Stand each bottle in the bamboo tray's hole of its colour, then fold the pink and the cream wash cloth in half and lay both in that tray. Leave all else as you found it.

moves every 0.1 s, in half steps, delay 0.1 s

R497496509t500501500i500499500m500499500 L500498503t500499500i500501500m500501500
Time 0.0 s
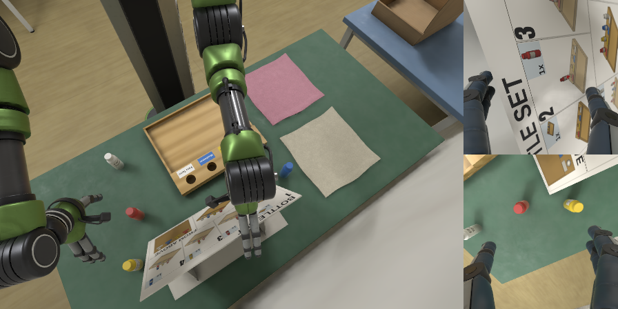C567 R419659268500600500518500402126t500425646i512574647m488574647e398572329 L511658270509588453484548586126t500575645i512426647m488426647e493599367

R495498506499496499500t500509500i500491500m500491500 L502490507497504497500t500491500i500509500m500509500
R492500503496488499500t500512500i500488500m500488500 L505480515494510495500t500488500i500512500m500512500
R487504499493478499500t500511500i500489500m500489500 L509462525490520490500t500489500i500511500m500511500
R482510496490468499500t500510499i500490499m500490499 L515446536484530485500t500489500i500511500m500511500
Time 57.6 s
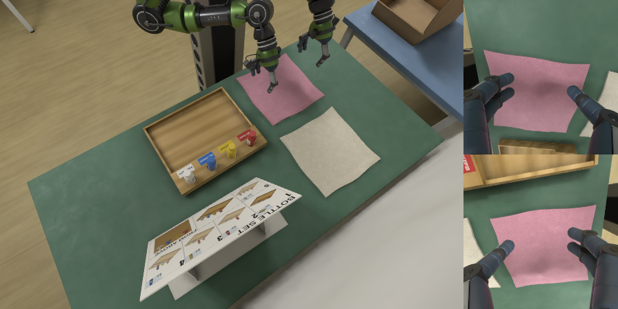C567 R530681401499600502449498586076t500453645i512546647m488546647e438637432 L578681431499600501557501418075t500547645i512455647m488454647e546630529

R501522502 L501522502
R498548501 L496548502
R493586499500498500500 L489586501
R491612500 L487612500
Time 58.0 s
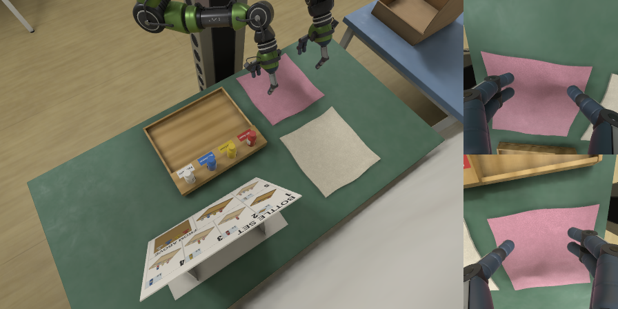C567 R530686402499600502449498586076t500453645i512546647m488546647e438637432 L578685432499600501557501418075t500547645i512455647m488454647e546630529

R491620500 L489620501
R494610501 L494610501
R498580501 L496580502500500500500
R500548500 L498548501
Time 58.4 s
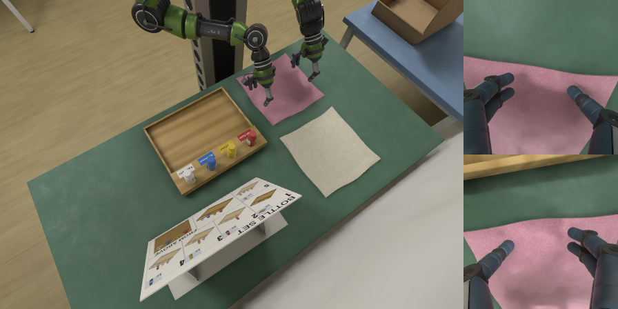C567 R529706402499600502449498586076t500453645i512546647m488546647e438637432 L576706432499600501557502418075t500547645i512455647m488454647e549631528

R500520500
hold
R498504501 L499506503
hold
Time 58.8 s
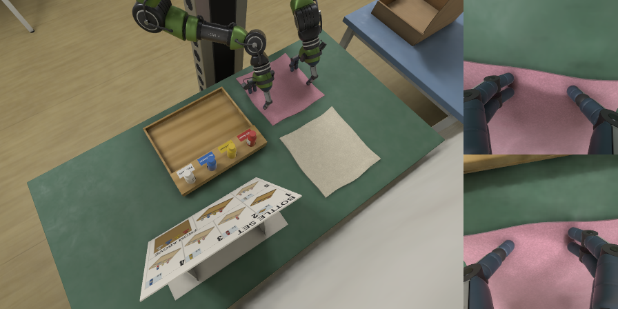C567 R529708402499600501449498586076t500453645i512546646m488546647e438637432 L576708432499600501557501418075t500547645i512454647m488454647e549631527

Lt500501501i500499500
hold
Rt500506500i500495500m500495500 Lt500495500i500505500m500505500
hold
Ri500495500
Rt500506500i500495500m500495500 Lt500499500i500505500m500505500
hold
Rt500501500i500499500m500495500 Lt500499500i500501500m500501500
Lt500490500i500507500m500506500
Rm500495500 Lt500481498i500513499m500513499
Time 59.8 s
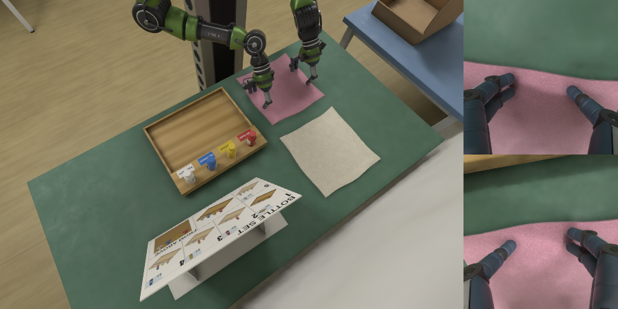C567 R529708402499600502449498586071t500456645i512545646m488544647e438637432 L576708432499600501557502418073t500546645i512456646m488456647e549631527

Lt500475496i500519498m500519498
Lt500477495i500520497m500520497
Rm500495500 Lt500481495i500520497m500519497
Lt500486497i500518497m500517497
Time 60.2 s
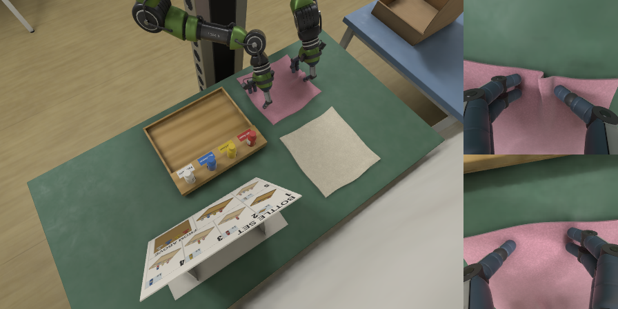C567 R529708402499600502449498586072t500455645i512545646m488543647e438637432 L576708432498600501557502418039t500524642i512468645m488468645e549631527

Lt500489498i500516498m500515498
Rt500506500i500496500 Lt500491499i500513498m500512498
Rt500515499i500489500m500490499 Lt500492498i500511498m500510498
Rt500523497i500482499m500483498 Lt500492498i500510498m500510498
